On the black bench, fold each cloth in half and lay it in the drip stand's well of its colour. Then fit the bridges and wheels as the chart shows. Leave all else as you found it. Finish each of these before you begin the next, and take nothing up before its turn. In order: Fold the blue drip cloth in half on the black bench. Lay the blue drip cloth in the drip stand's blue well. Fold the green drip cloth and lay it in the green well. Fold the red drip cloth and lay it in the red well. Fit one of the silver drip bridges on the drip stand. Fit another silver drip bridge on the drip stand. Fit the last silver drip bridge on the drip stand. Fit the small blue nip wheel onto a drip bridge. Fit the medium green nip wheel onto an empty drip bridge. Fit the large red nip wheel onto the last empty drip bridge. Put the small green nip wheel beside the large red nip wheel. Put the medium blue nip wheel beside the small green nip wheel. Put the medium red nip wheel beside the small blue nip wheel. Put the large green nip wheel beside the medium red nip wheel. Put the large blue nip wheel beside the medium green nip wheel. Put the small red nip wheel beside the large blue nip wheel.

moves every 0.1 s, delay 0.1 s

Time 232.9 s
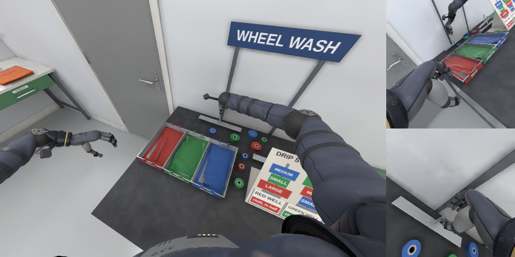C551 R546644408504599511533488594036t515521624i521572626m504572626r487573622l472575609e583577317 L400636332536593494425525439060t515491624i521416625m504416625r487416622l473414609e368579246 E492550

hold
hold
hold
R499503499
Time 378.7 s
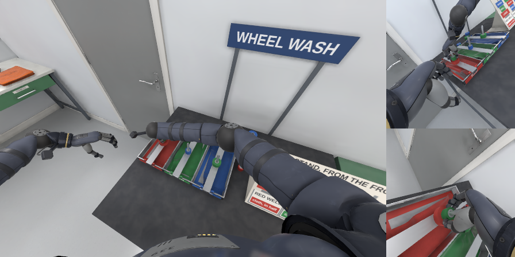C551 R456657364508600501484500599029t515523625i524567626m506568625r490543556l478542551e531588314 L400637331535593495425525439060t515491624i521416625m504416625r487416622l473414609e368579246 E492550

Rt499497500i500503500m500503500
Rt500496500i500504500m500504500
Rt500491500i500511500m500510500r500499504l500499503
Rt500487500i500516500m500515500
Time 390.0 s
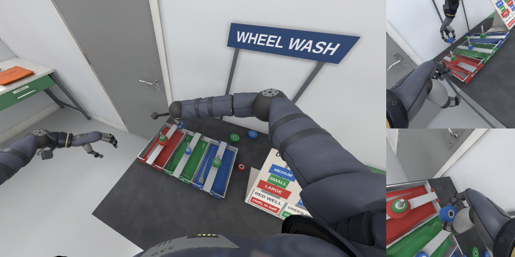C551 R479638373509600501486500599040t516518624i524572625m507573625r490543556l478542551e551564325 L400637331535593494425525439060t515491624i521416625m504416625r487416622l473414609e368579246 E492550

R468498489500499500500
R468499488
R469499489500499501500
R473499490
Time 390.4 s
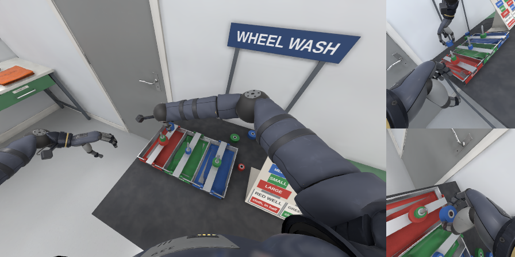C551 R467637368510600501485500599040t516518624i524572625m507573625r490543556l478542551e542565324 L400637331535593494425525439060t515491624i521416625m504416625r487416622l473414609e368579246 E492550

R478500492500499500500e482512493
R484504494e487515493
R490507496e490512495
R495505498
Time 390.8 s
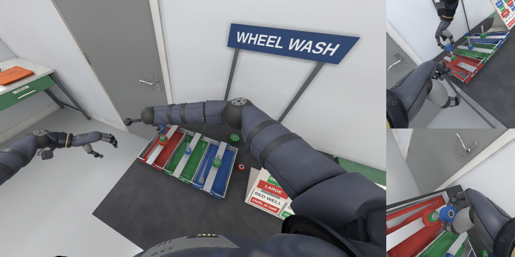C551 R456638364509600501484501599040t516518624i524572625m507573625r490543556l478542551e532571321 L400638331535593495425525439060t515491624i521416625m504416625r487416622l473414609e368580246 E492550

hold
hold
hold
hold
R500501500501500499500t499508499e500505498
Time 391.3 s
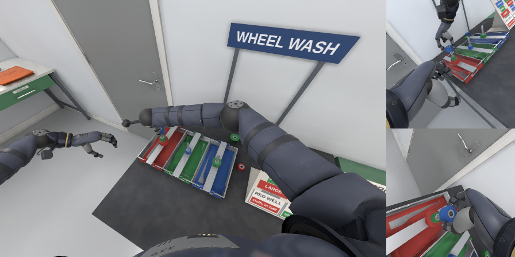C551 R455639364509600501484500599040t516518624i524572625m507573625r490543556l478542551e532571321 L400637331535593495425525439060t515491624i521416625m504416625r487416622l473414609e368579246 E492550

R501502500e499508498
R501502499e501509498
R501503499e501508498
R500503500e500507498
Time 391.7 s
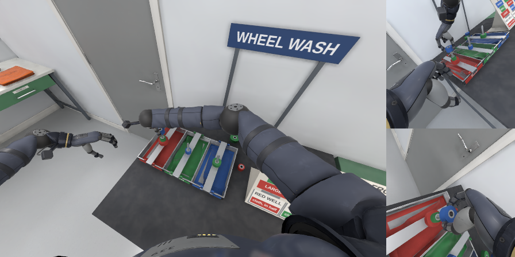C551 R455640364510599502484500599040t515518624i524572625m507573625r490543556l478542551e532575320 L400637331535593495425525439060t515491624i521416625m504416625r487416622l473414609e368579246 E492550

R500503500e500508498
R500503500e501510497
R501504500
R501504500
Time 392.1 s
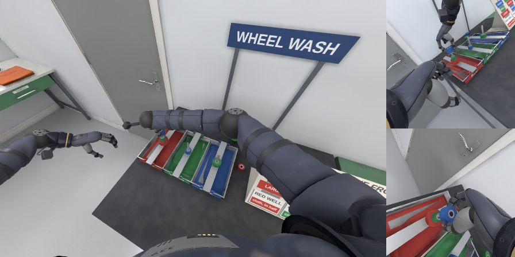C551 R455641364510599502484500599040t515518624i524572625m507573625r490543556l478542551e532577319 L400637331535593494425525439060t515491624i521416625m504416625r487416622l473414609e368579246 E492550

R500504500
R500504500
R500505499
R500505499
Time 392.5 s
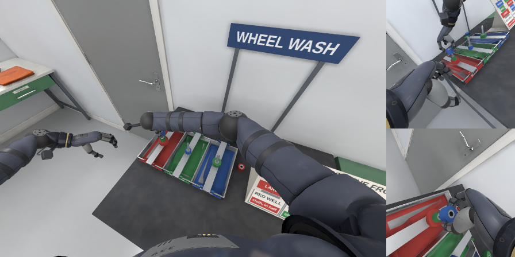C551 R455643364510599502484500599040t515518624i524572625m507573625r490543556l478542551e532579318 L400637331535593495425525439060t515491624i521416625m504416625r487416622l473414609e368579246 E492550

R500504500
R500504500
R500505500e499508497
R500505500e499511496
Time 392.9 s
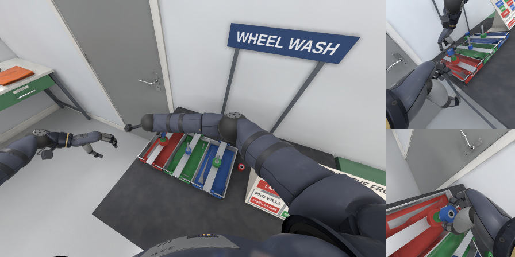C551 R455645364510599502484500599040t515518624i524572625m507573625r490543556l478542551e531581317 L400637331535593494425525439060t515491624i521416625m504416625r487416622l473414609e368579246 E492550

R501505500e499508497
R501505500
R500505499
R500505499
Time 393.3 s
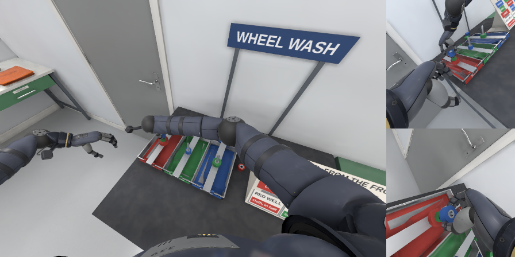C551 R455648364510599502484500599040t515518624i524572625m507573625r490543556l478542551e531584316 L400637331535593495425525439060t515491624i521416625m504416625r487416622l473414609e368579246 E492550

R500505500
R501505500
R500505500
R500505500
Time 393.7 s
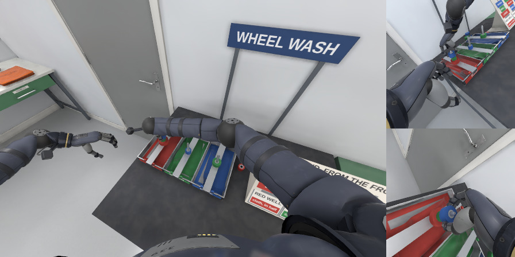C551 R455650364510599502484500599040t515518624i524572625m507573625r490543556l478542551e531585315 L400637331535593494425525439060t515491624i521416625m504416625r487416622l473414609e368579246 E492550

R500504500t501509499i500496500m499495498
hold
Rt502510498
Rt502511498i500495499m500494498
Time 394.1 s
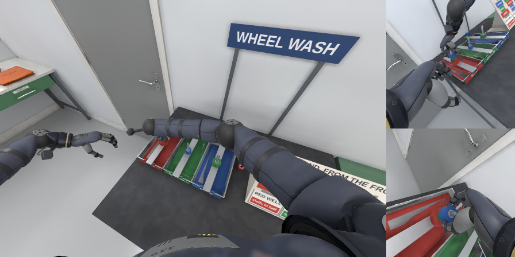C551 R455651364510599502484500599039t515518624i524572625m506573625r490543556l478542551e530585315 L400637331535593495425525439060t515491624i521416625m504416625r487416622l473414609e368579246 E492550

R501501500t501513498
Rt500507499i500497499m500497499
Rt500501500i499500500m500499500
Rt500498500i500502500m500501500
Rt500497500i500503500m500503500
Rt500496500i500504500m500504500
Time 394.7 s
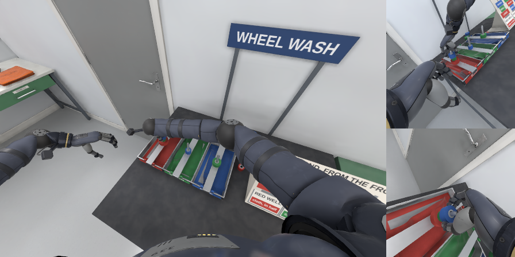C551 R455651364510599502484500599043t515516624i524574625m506575625r490543556l478542551e531585315 L400637331535593495425525439060t515491624i521416625m504416625r487416622l473414609e368579246 E492550

Rt500493500i500509500m500507500r500499502l500499501
Rt500493500i500511500m500509500r500497503l501498503
Ri500508500r500496505l501498506
Rr500499506l500499504
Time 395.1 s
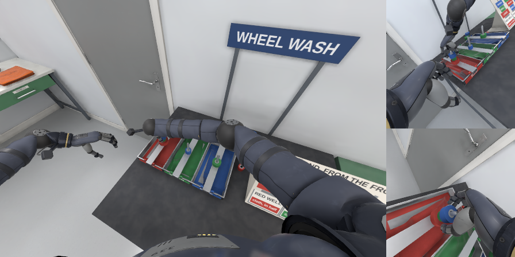C551 R455652364510599502484500599060t515509624i524584625m506584625r490540559l478540554e531585315 L400637331535593494425525439060t515491624i521416625m504416625r487416622l473414609e368579246 E492550

Rr500500505
Rr500500503l500500502
Rr500500502
Rr500500502
Rl501500501
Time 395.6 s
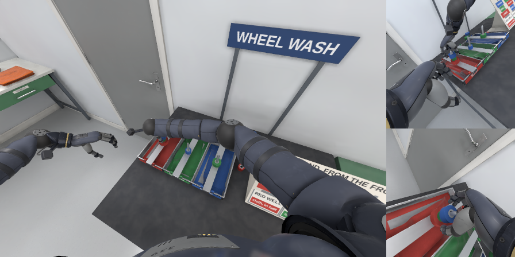C551 R455651364510599502484500599062t515508624i524585625m506585625r490540565l478540558e531585315 L400637331535593495425525439060t515491624i521416625m504416625r487416622l473414609e368579246 E492550

R500497500l501500501
R500492500r500500501
R500485500l500499501
R500479499
R501478500
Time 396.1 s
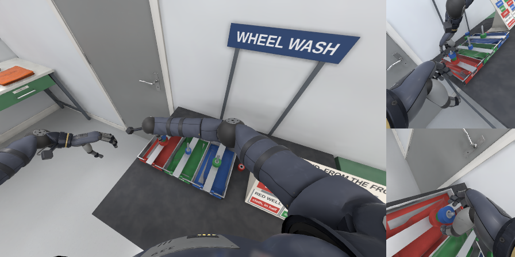C551 R455647364510599502484500599062t515508624i524585625m506585625r490540566l479539559e532583317 L400637331535593494425525439060t515491624i521416625m504416625r487416622l473414609e368579246 E492550

R500479500
R501483500500501500500
R505487502499503500500
R510489506499504500500
